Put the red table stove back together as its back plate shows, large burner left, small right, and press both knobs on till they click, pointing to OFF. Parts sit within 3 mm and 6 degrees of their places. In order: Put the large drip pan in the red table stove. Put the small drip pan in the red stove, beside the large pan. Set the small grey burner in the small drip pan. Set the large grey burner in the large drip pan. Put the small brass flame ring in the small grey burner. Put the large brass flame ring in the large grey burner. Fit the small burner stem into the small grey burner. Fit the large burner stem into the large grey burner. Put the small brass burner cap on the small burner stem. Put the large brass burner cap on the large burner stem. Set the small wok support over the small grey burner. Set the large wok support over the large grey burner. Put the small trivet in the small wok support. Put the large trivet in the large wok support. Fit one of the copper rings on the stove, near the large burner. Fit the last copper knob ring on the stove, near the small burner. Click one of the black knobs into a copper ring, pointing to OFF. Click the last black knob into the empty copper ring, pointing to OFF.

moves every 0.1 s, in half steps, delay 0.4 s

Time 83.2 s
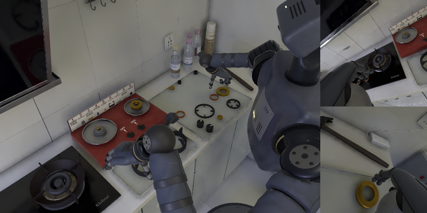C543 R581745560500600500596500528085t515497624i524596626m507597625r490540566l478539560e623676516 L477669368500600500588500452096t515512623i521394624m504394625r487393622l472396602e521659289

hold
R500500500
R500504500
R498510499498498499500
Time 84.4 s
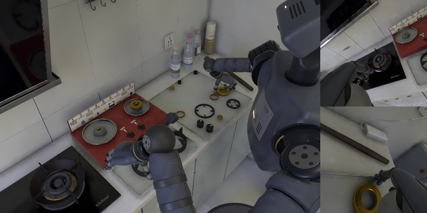C543 R586754561500600499598500521085t515497624i524596626m507597625r490540566l478539560e624680513 L477669369500600500588500452096t515512623i521394624m504394625r487393622l472396602e521659289

Rt500505500i500496500m500495500
hold
Ri500496500m500495500
Rt500504500i500496500m500495500
Rt500504500i500496500m500495500
Rt500499500i500496500m500495500
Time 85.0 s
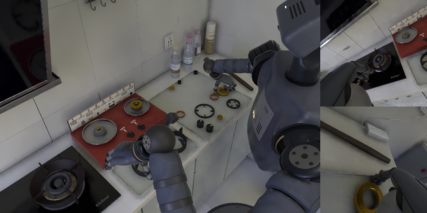C543 R586756561500600500598500521083t515498625i524596626m507596625r490540566l478539560e623681513 L477669369500600500588500452096t515512623i521394624m504394625r487393622l472396602e521659289

Rt500499500i500501500m500495500
Rt500507500i499498500m500497500l501500499
Rt501517500i499494500m500495499r500500497l501500497
Rt501524499i499490500m500492499
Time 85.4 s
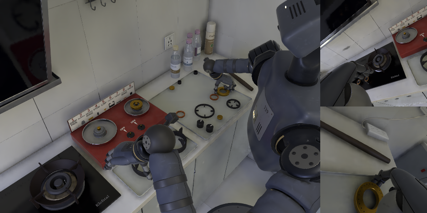C543 R586756560500600500598500521072t515503624i524590626m506589625r490540566l478539560e623681513 L477669369500600500588500452096t515512623i521394624m504394625r487393622l472396602e521659289

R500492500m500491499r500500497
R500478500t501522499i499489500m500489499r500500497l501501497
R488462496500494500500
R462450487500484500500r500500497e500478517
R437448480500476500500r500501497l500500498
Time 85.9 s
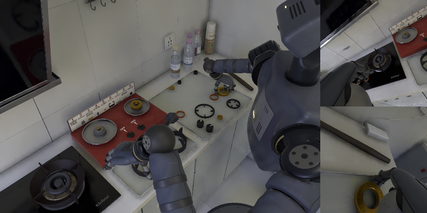C543 R586755560500600499598500521069t515505625i524589625m506588625r490540563l479539557e623681513 L477669369500600500588500452096t515512623i521394624m504394625r487393622l472396602e521659289

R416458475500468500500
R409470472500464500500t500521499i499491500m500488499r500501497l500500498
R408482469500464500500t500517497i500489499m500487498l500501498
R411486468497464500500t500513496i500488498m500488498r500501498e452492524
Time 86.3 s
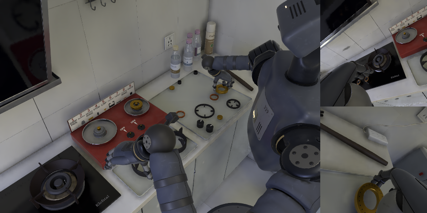C543 R581747559500600500596500528067t516505625i524588626m506588625r490540560l479540554e624678514 L477669369499600500588500452096t515512623i521394624m504394625r487393622l472396602e521659289

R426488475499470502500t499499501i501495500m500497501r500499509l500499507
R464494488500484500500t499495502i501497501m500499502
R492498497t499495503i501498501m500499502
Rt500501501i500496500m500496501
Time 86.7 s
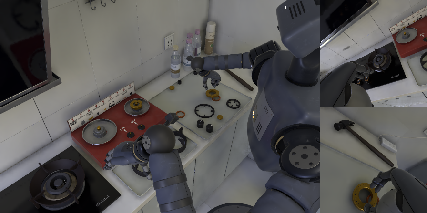C543 R562742552501600500585499552030t516529623i523575625m506573624r490541557l479540552e617677519 L477669368499600500588500452096t515512623i521394624m504394625r487393622l472396602e521659289

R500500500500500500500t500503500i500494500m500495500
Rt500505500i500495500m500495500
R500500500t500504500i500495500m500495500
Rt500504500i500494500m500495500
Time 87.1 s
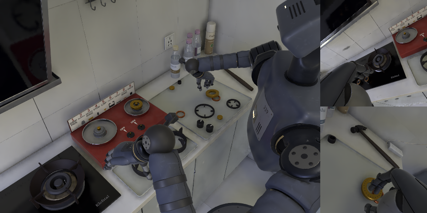C543 R555740550501600500579499561027t515527624i524569625m506569625r490540566l479539559e611676522 L477669369500600500588500452096t515512623i521394624m504394625r487393622l472396602e521659289

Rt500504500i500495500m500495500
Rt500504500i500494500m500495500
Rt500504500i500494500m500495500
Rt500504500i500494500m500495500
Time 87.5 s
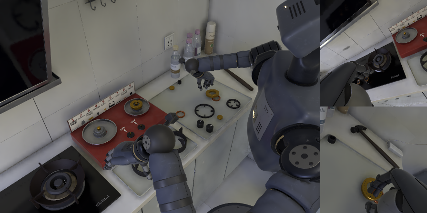C543 R555740550501600500579499561016t515532624i524563625m506563625r490540566l479539559e611676522 L477669369500600500588500452096t515512623i521394624m504394625r487393622l472396602e521659289

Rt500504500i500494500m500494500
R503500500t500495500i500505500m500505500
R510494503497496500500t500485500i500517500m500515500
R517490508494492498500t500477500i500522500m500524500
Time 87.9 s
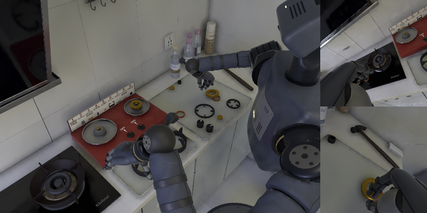C543 R555740550501600500579499561005t515537624i524556626m506557626r490540566l479539559e611676522 L477669369499600500588500452096t515512623i521394624m504394625r487393622l472396602e521659289

R523492510492490497500t500473500i500526500m500527500
R526498509491488498500t500472500i499528500m500527500
R529504512491486498500t500479499i499522499m500520499
R532510511491486498500t500488499
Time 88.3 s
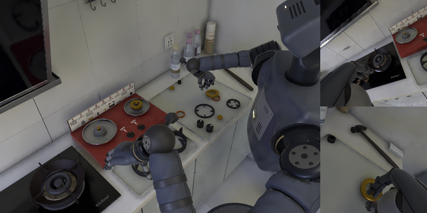C543 R556740550501600498578500562018t515530625i524563626m506564626r490540566l479539559e612675522 L477669369500600500588500452096t515512623i521394624m504394625r487393622l472396602e521659289

R532516511490486497500i500505499
R532518511491486496500m500501500
R526520509492488497500
R520522507494490498500e510492500
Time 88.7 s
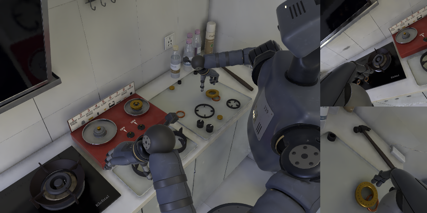C543 R562740553504600492572503569080t515500625i523594626m507594625r490540566l479539559e618672522 L477669369500600500588500452096t515512623i521394624m504394625r487393622l472396602e521659289

R514522505496494499500
R509520504498496499500
R506512502
hold
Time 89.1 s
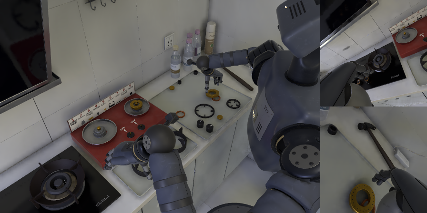C543 R568744555507599486565506576085t515497624i524597625m507597625r490540566l479539559e622670521 L477669369500600500588500452096t515512623i521394624m504394625r487393622l472396602e521659289

hold
R498500499
R498506499
R498514499
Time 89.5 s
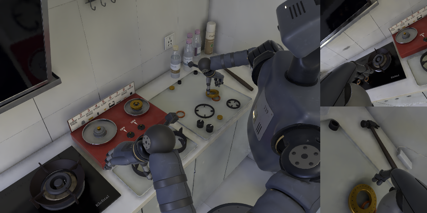C543 R570747555508599485563507577085t515497624i524597625m507597625r490540566l479539559e623670520 L477669369500600500588500452096t515512623i521394624m504394625r487393622l472396602e521659289

R500522500
R500524500
R500522500
R500518500
hold
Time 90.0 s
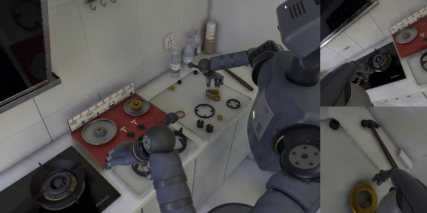C543 R570749555508599485563507577085t515497624i524597625m507597625r490540566l479539559e622670520 L477669369499600500588500452096t515512623i521394624m504394625r487393622l472396602e521659289

R500502500
hold
hold
Rt500507500i500494500m500495500
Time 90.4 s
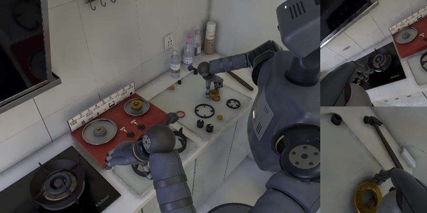C543 R570753555508599485563507577085t515497624i524597625m507597625r490540566l479539559e621673520 L477669369499600500588500452096t515512623i521394624m504394625r487393622l472396602e521659289

hold
Rt500507500m500495500
Rt500507500i500494500m500495500
Rt500507500i500494500m500495500
Rt500501500i500499500m500495500
R500500500t500506500i500497500m500498500r500500499
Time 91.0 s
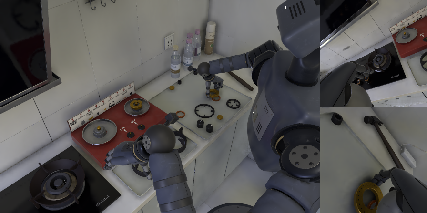C543 R570754555508599485563507577076t515502624i524592625m506593625r490540566l479539559e621673520 L477669369500600500588500452096t515512623i521394624m504394625r487393622l472396602e521659289

Rt500515500i500494500m500495499r500500497l500500498
Rt501523499i499490500m500491499l501500497
Rt501523499i499489500r500500497
R500492500t502523498i499488500m500489499r500500497l501501497
R500478500r500500497
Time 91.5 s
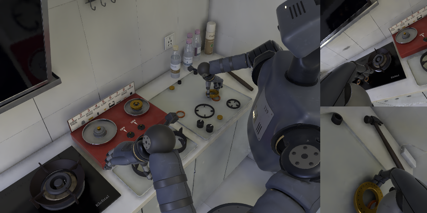C543 R570754555508599485563507577070t515504624i524589625m506589625r490540566l479539559e621673520 L477669369499600500588500452096t515512623i521394624m504394625r487393622l472396602e521659289

R486462495500496500500r500500497l500500498e500480510
R464450485502488501500r500500497l500500498e491476516
R439448474503478500500e477480520
R416458465502470501500t501522498i499487500r500501497l500501498e459488524
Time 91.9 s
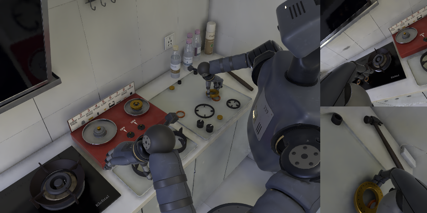C543 R570753555508599485563507577068t515506624i524589625m506589625r490540562l479540555e621673520 L477669369500600500588500452096t515512623i521394624m504394625r487393622l472396602e521659289

R406468459502466501500e446492525
R402474457502466501500e439496522
R402476457502466501500r499501499l500501499
R404476455502464504500
